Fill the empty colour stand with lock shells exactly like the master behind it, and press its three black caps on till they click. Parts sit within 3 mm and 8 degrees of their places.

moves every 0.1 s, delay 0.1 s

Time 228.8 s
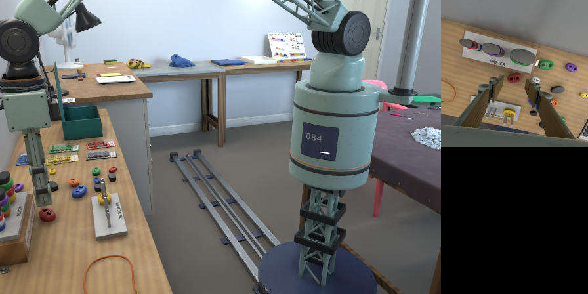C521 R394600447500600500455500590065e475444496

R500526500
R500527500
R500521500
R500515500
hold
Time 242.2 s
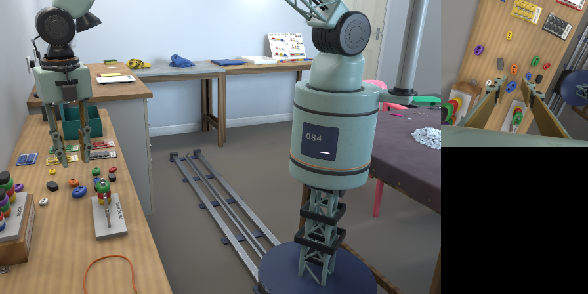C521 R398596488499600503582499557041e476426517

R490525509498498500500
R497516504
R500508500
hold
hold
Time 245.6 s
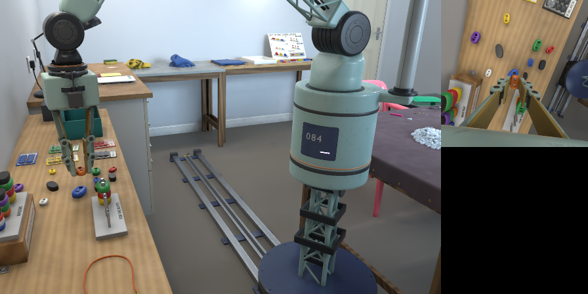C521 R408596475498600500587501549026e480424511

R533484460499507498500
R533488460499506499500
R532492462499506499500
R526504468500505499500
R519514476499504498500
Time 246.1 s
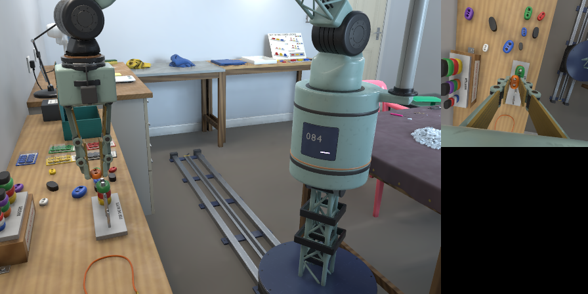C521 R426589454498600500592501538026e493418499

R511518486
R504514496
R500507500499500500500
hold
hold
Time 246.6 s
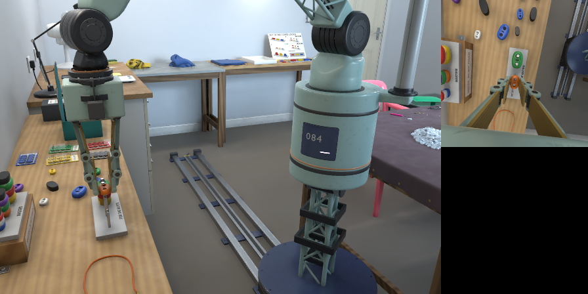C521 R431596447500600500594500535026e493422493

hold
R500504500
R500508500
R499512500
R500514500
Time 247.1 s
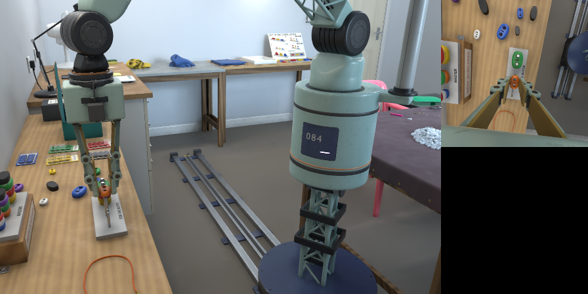C521 R431597447500600500594500535026e493423493

R500521500
R500527500
R500525500
R500517500500500501511
R500506500
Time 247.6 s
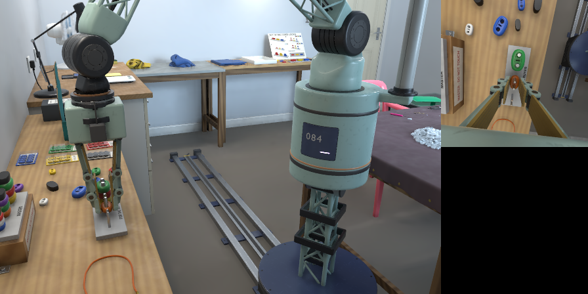C521 R431609447500600500594500535026e489430490

R500502500
R500500501499500500500
hold
R500500500
hold
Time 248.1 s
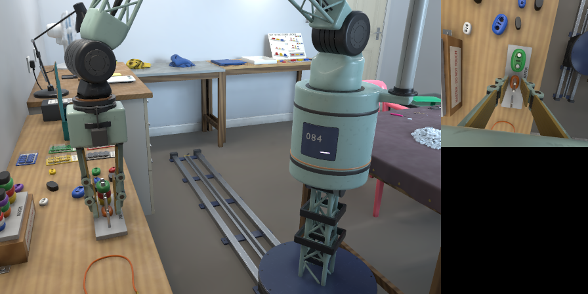C521 R431610447500600500594501535038e488431490

hold
hold
R500491500
R500479501
R498462504
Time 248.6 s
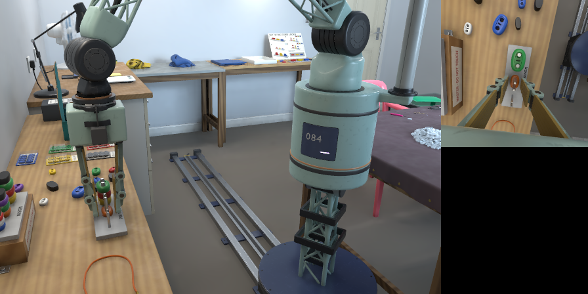C521 R431608447500600499594501535038e488430490

R495453511501501499503
R489461527501501499500
R482477542501501499500
R477493551500502499500
R477501553
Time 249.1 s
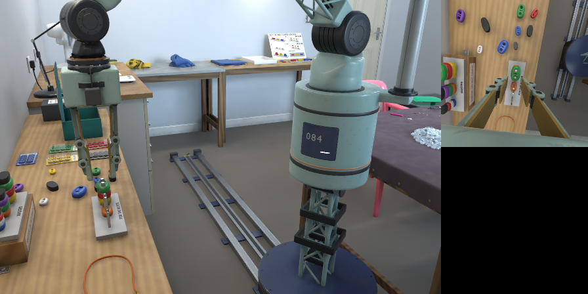C521 R425591460500600500594500533041e492418501

R478504554501502500500
R477505554
R477505553501502500500
R477506553
R477508553501502501500
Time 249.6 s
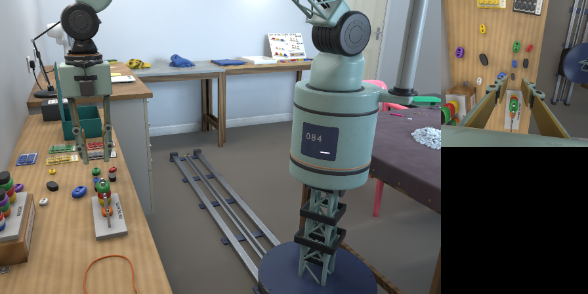C521 R413593489501600499595500530041e483417518

R479512551
R483520542
R487526530502501500500
R493524516
R497517506
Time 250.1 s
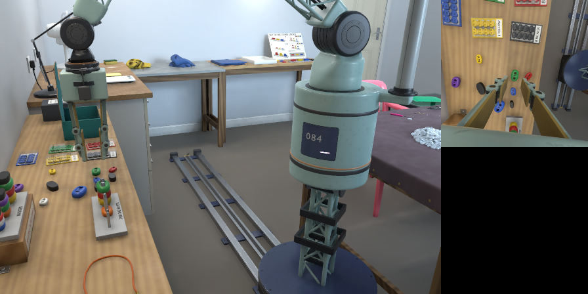C521 R404602510501600499596499528041e473423532

R500508500
hold
hold
R500500500500500501500
hold
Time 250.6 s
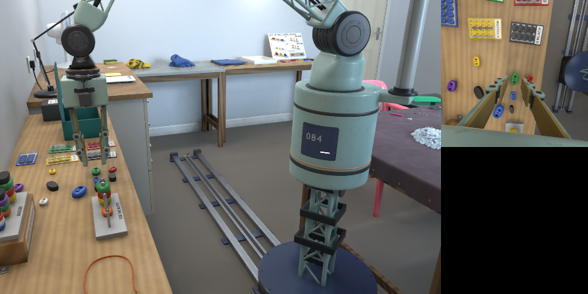C521 R404605511500600500596500528041e471426532

hold
R500505501500501500500
R500510502
R500516502500501500500
R500517501500501500500
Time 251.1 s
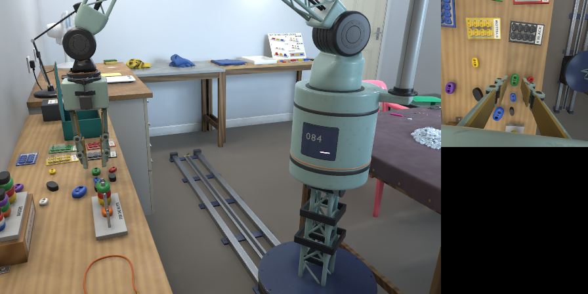C521 R404608512500600500596500527041e470427532

R500514500
R499508500
R500503500
hold
hold
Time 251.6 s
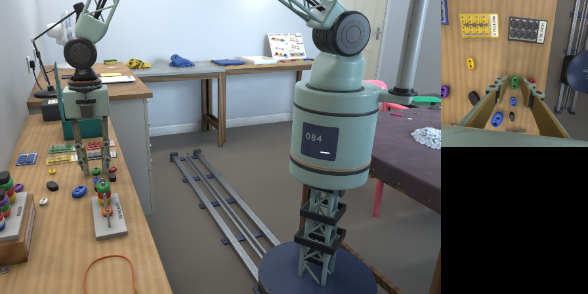C521 R404613512500600500596500526041e467431531

R500500500500500500477
hold
hold
hold
hold
hold
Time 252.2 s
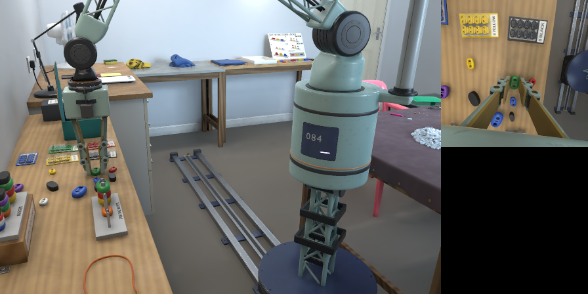C521 R404613512500600500596500526026e467431531

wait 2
R501492499
R502482495
R507472484
R512470471500499500500
R517474460501498499500
R519479455501498499500
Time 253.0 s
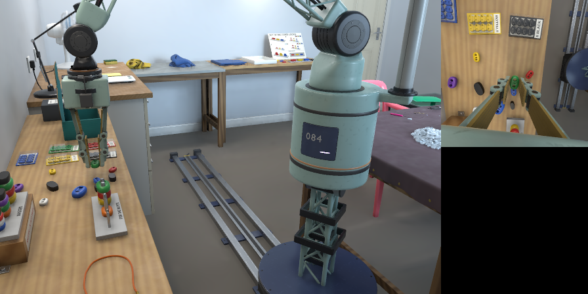C521 R407604505499600499596501527026e473424528

R520485453500498499500
R520487453499498499500
R520487452499498499500
R520487452499498499500
R520487452499498499500
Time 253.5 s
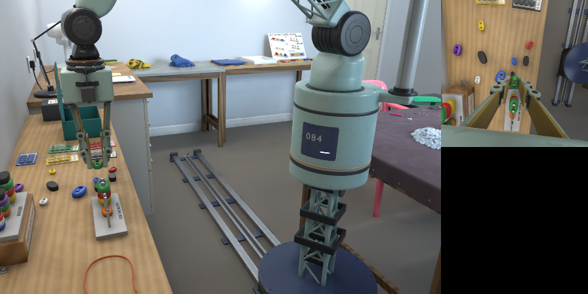C521 R417594481500600501595500530026e484418513

R519487452498498500500
R519490452499498500500
R520495454499498499500
R516506461499498499500
R511516472
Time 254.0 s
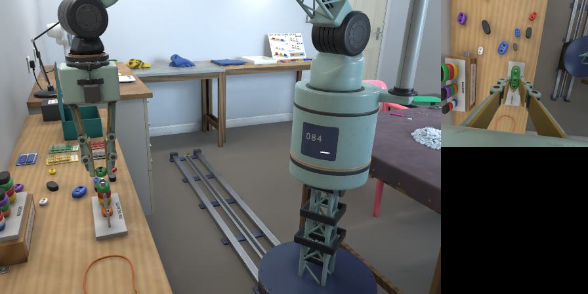C521 R428589456500600501594500534026e494417499

R506519485
R502514495
R500507500
hold
hold
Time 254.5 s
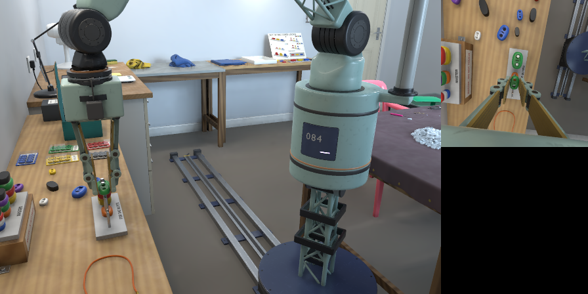C521 R431596447500600500594500535026e493422493

hold
R500503500500499500500
R500507500
R500509500
R500510500
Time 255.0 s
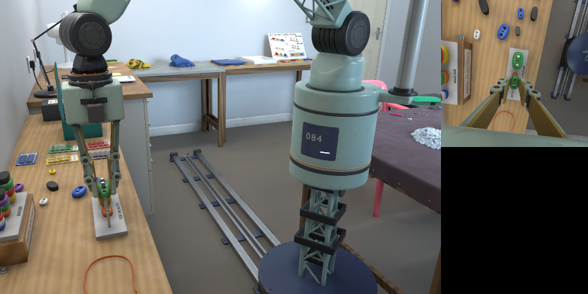C521 R431598448500600500593500536026e492423493

R500515500
R500520500
R500518500
R500512500500500501511
R500506500
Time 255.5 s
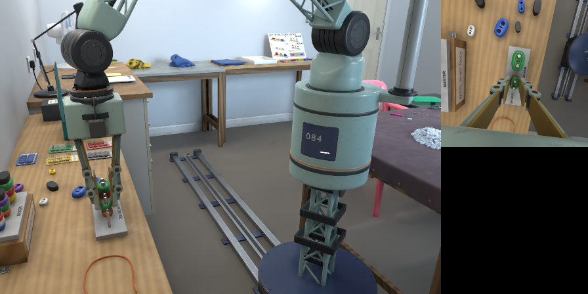C521 R431606448501600500593499535026e489428491

hold
hold
hold
hold
R500490500
R500478500
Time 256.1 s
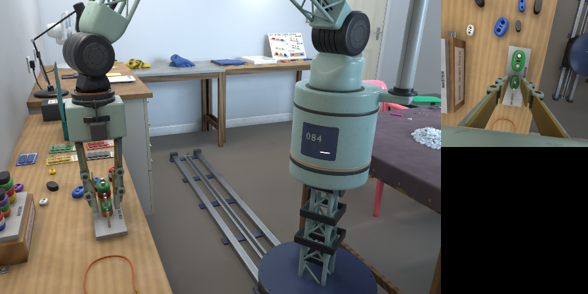C521 R431607448500600500593500535038e489429490

R500461500
R497452502500498499512
R485453508501487500500
R470465515502475500500
R459485520503466501500
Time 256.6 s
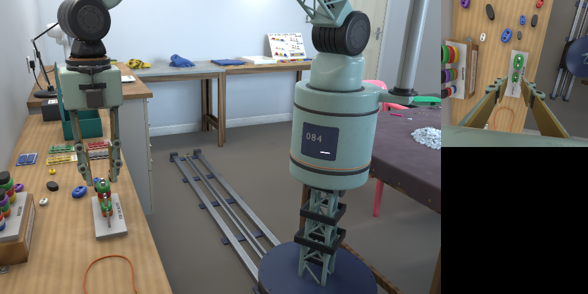C521 R429587449499600500591501542048e495417497

R454499523503462501500
R454507524502461502500
R454510524502461503500
R455509523501462505500
R456508522501463505500
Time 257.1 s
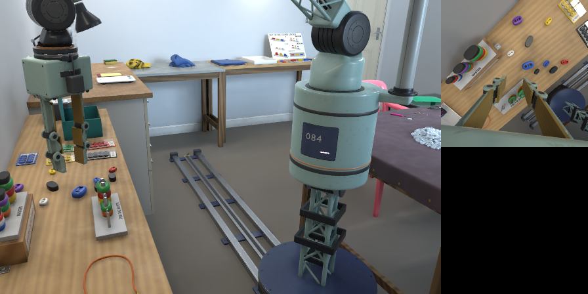C521 R406585460497600502545500589050e485423504

R458509521501465505500
R460508520500466505500
R461508520499467505500
R462508520499469505500
R463508519499470504500
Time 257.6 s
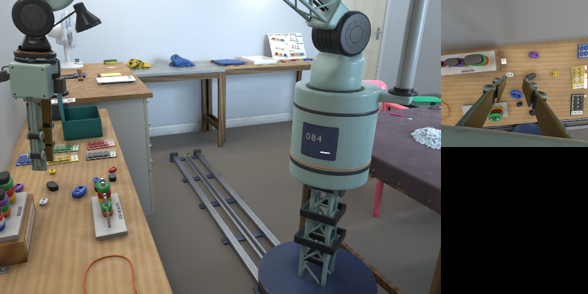C521 R384589471491600498481501598050e475430513

R464510518499470504500
R464512518498470504500
R466514517498471504500
R469521515498475503500
R475529512498480503500
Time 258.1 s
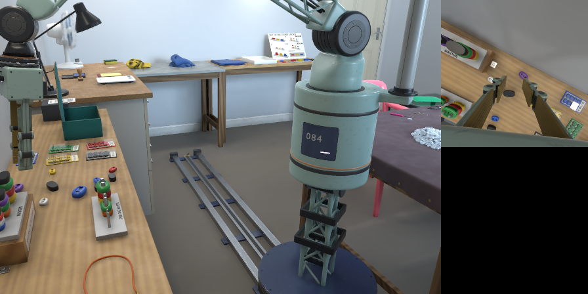C521 R366594481490599490432501574050e464441522

R485526507498488503500
R494517503499495502500
R500508501
R500504500
hold
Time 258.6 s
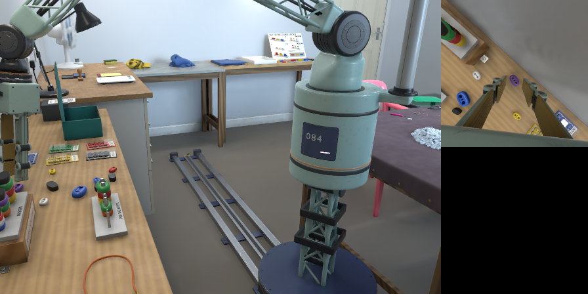C521 R359605485491599486419501558050e457452526

hold
R500505500501500500500
R500510500
R500516500501500500500
R500517500
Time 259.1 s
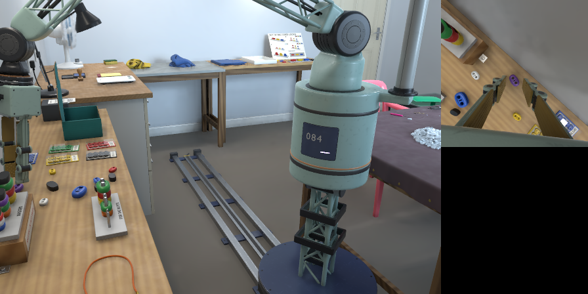C521 R359607485490599486419500558050e457453525

R500514500
R500509500
R500503500
hold
hold
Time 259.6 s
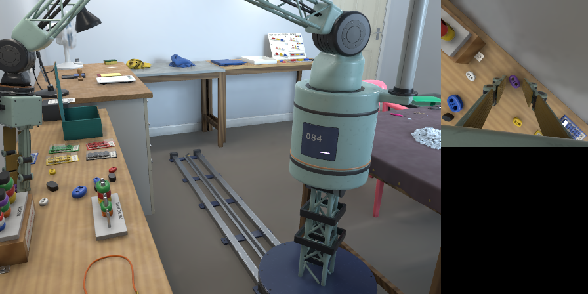C521 R359613485490599487419500558050e455457524

R500500500500500500468
hold
hold
hold
hold
hold
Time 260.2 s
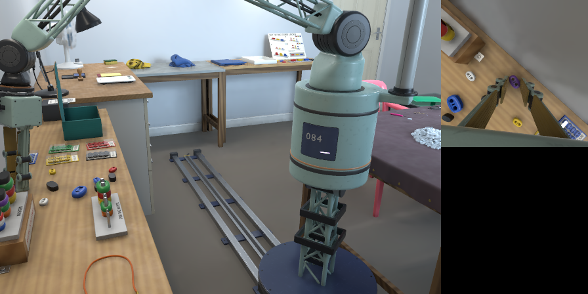C521 R359613485490599487419500558035e455457524

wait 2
R502490499
R507480497500499499500
R521471491501497499500
R534472483501496499500
R545476477501495500500
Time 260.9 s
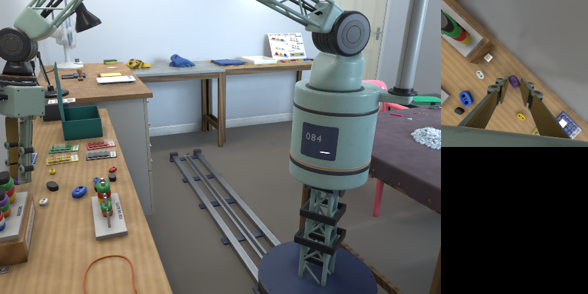C521 R364605482491599487417500556035e459450524

R549482475501494499500
R551489475501494498500
R552490474500494497500
R552489474500494497500
R552489474500493498500
